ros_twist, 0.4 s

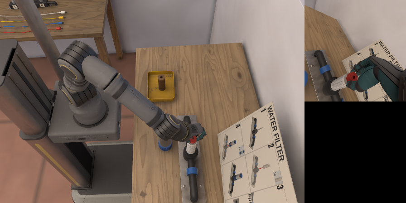R 464 -167 177, -1 0 -100, 93 36 -1, 20, tips 12 22 105, 19 54 106, 3 54 105. Base. Camera 364 -583 1053, -4 55 -83, 100 -2 -6

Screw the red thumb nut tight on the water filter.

twist: {linear: {x: 0.001, y: -0.002, z: -0.001}, angular: {x: 0.01, y: 0.00, z: -1.36}}
gripper: {position: 0.006}
thumb: {thumb_x: 0.000, thumb_y: 0.000, thumb_z: 0.000}
index: {index_x: 0.000, index_y: 0.000, index_z: 0.000}
middle: {middle_x: 0.000, middle_y: 0.000, middle_z: 0.000}
cmd_vel: {linear: {x: 0.000, y: 0.000}, angular: {z: 0.000}}
